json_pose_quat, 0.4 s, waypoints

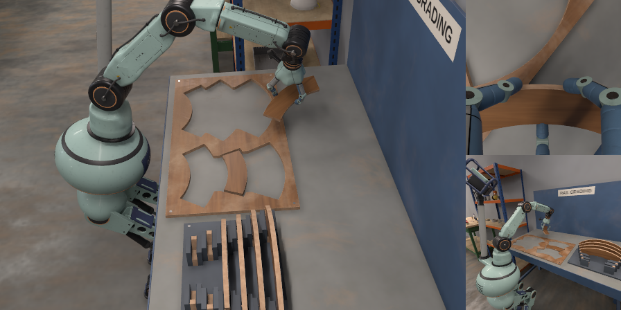R 546 -23 132, -5 37 -93, 98 18 2, 67, tips 0 -38 145, 31 18 146, -44 24 146. Base. Camera 353 -1494 1115, 0 76 -65, 100 -4 -5
{"arm": {"position": [0.546, -0.023, 0.132], "rotation": [0.141, -0.626, -0.756, -0.127], "gripper": 0.067, "thumb": [0.000, -0.038, 0.145], "index": [0.031, 0.018, 0.146], "middle": [-0.044, 0.024, 0.146]}, "base": [0.000, 0.000, 0.000]}

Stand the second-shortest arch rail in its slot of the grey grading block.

{"arm": {"position": [0.487, -0.169, 0.157], "rotation": [0.194, -0.735, -0.599, -0.251], "gripper": 0.051, "thumb": [-0.001, -0.033, 0.144], "index": [0.022, 0.022, 0.144], "middle": [-0.023, 0.012, 0.142]}}
